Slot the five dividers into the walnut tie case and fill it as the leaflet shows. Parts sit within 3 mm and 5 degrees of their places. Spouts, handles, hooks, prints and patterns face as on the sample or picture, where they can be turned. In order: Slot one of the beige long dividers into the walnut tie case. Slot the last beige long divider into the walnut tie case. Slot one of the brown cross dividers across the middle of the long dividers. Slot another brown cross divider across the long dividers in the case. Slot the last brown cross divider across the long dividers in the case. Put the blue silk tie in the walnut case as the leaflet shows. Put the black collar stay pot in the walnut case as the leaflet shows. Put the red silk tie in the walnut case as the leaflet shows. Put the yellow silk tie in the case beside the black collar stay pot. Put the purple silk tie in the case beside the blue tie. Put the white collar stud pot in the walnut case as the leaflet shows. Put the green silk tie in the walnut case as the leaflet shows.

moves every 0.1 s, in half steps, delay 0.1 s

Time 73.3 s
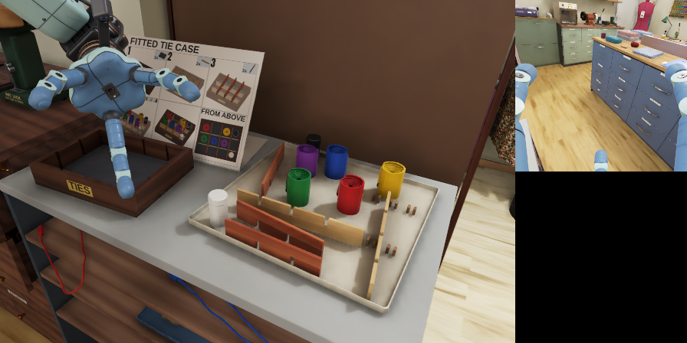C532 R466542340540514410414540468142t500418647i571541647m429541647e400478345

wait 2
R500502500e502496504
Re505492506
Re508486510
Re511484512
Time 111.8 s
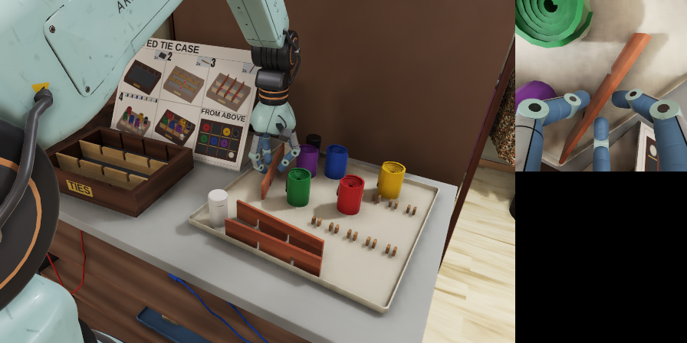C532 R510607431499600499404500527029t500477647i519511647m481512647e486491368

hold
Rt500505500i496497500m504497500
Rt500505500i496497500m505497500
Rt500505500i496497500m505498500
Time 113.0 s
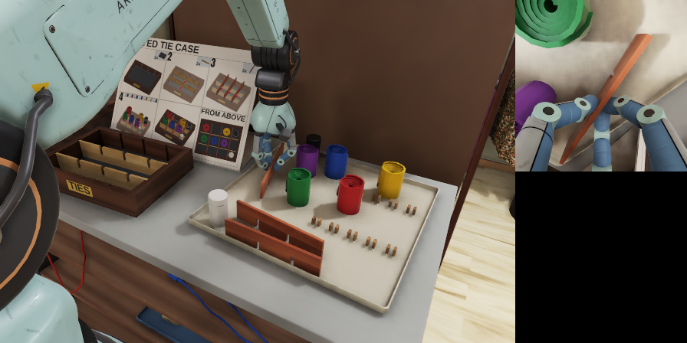C532 R510607431499600499404500527002t500489646i506505645m494505645e486491368

R500472500
R497450498t500530478i468479466
R492430494
R476426486500502500500
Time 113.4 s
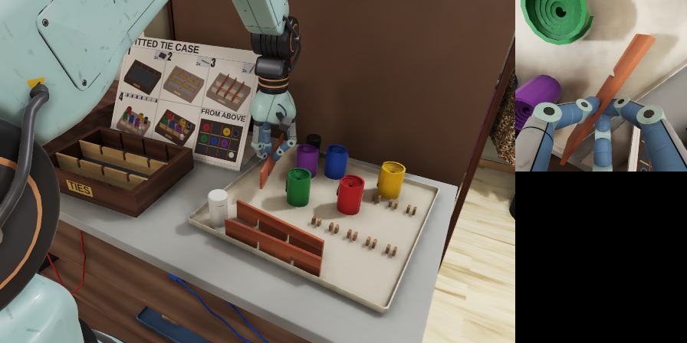C532 R509599431500600500404500527000t500490645i505506644m495505645e485487366

R453436473
R434452462500504500500
R420468454
R413484450497504501500
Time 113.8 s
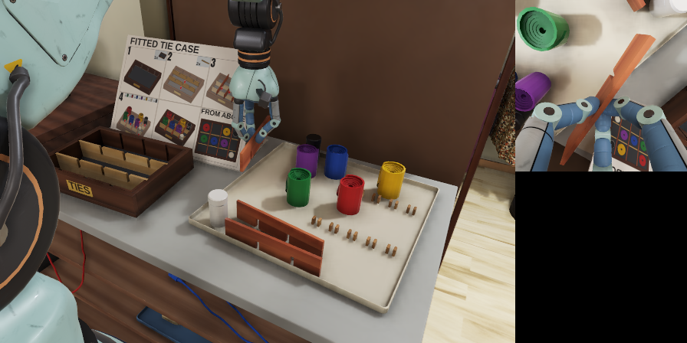C532 R498587424500600500404500530000t500490645i505506644m495505645e479473359

R410496450497504501500
R407502455499504502500
R405502466499504502500
R401502478499504502500
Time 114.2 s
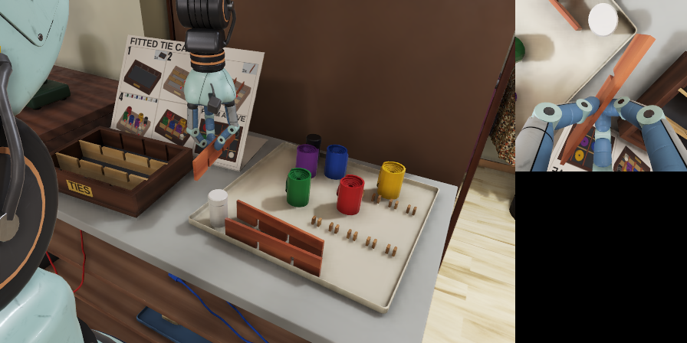C532 R478586413500600500405500532000t500490645i505506644m495505645e470463353

R398502493500504500500
R398502507500504500500
R399502523499506502500
R403504535
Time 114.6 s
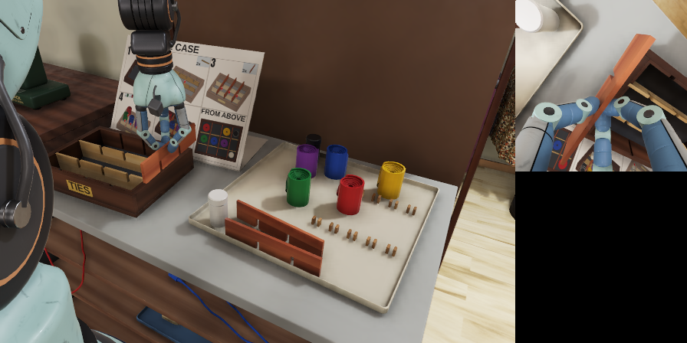C532 R456586413501600500407501536000t500490645i505506644m495505645e459461352

R408504546499504502500
R410504552502504501500
R415502556502504501500
R426504551499504502500
